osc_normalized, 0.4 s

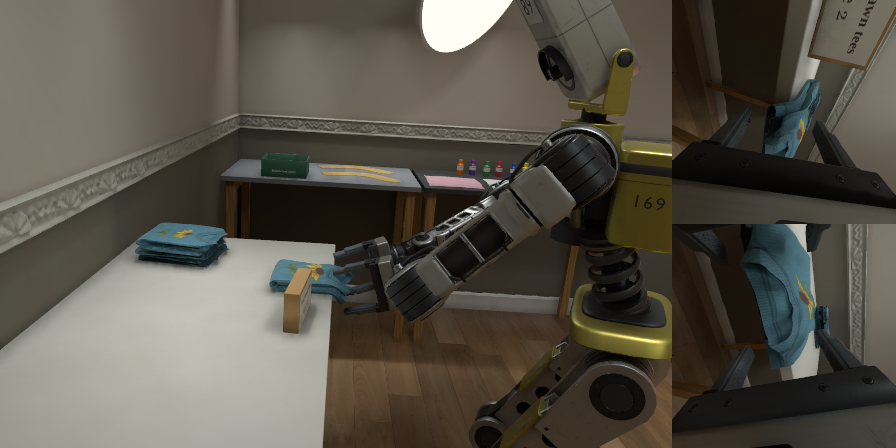R 530 -52 784, 78 54 -31, 26 17 95, 89. L 480 50 784, 91 27 -31, 30 9 95, 85. Base. Camera 9 1096 1255, 42 -87 -27, -89 -45 6

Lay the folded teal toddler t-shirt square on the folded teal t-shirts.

[0.116, 0.073, 0.007, 0.000, 0.000, 0.000, -0.62, 0.130, 0.049, 0.003, 0.000, -0.001, 0.012, -0.54, 0.000, 0.000, 0.000]
